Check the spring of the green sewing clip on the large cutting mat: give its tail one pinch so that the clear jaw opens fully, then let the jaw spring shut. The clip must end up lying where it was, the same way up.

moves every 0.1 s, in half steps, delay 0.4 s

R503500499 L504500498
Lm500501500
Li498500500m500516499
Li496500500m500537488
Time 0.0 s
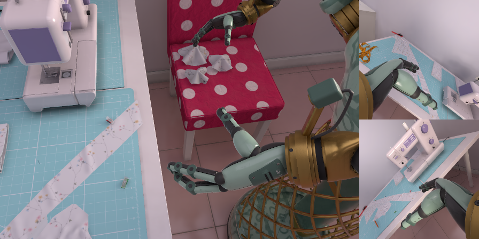C556 R523628400456521413422540549081t513490603i518589604m503590605e551564408 L507585299440535572565468569081t513510603i518411604m503411605e587542252

Li496500500m501548468
R502498497 Li497500500m502537463
Lm502518471
Lm501505487
Lm500502494
Lm500500496
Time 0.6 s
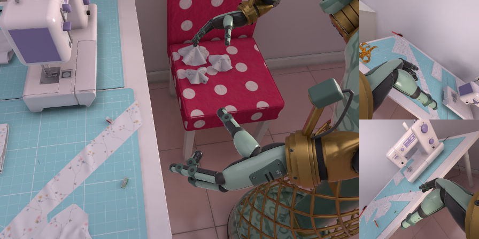C556 R523628399455521413422540549081t513490603i518589604m503590605e551564408 L507585299440535572565468569062t513510603i514411604m505461573e587542252

Rm500499500
Ri498500500m500484499
Ri496500500m500463488
Ri496500500m501452468
Ri497500500m502463463
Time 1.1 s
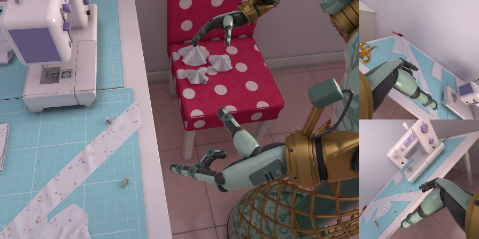C556 R523628399456521413422540549081t513490603i518589604m503589605e551564408 L507585299440535572565468569061t513511603i513411604m505463563e587542252

Rm502482471
Rm501495487
Rm500498494
Rt500501500m500500496 Lt500499500
R495494497499500497500t500509501i499492501 L494500503497504501500t500492501i499508501
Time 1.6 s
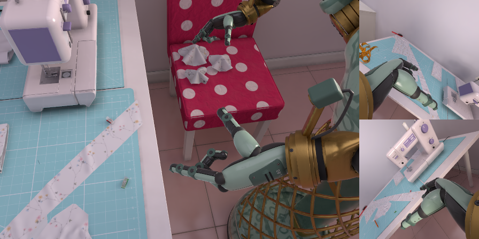C556 R523628399455521413422540549061t513490603i513589604m505538570e551564408 L507585299440535572565468569061t513511603i513411604m505463563e587542252

R483488493495502493500t500512501i500489501 L482502510490510501500t500489498i499511497
R471480483490502489500t500515501i500487501 L470506515484516504500t500486492i500513493
R460476474488504486500t500513500i500487500 L461512519479522504500t500487487i500512486
R453474466487504483500t500513500i500487500 L457518521476526505500t500490488i501510489
R454474459485504482500t500513500i500488500 L460522521476526505500t501489493i501510494
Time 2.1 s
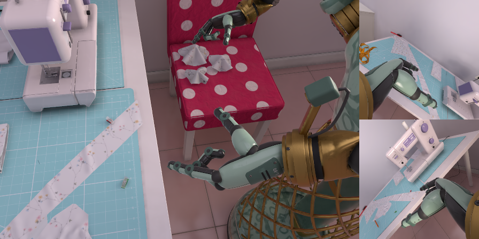C556 R520626398456520413424544548047t513499604i513580605m505537563e550562406 L504586301444538573569472567047t513502603i512421604m505463563e586542254

R457476451485504482500t500512500i500488500 L463526520476526505500t500490497i501510498
R461478444487504483500t500502500i500497500 L467530520476526505500i500505500
R464478439487504483500t501512497i501487497m500500498 L468534519475524506500t500497500i500505500
R467480434485504482500t500502500i500496500m500500499 L468538519475524506500t500499500i500503500
R471482430484504484500t500503500 L471540518476526505500
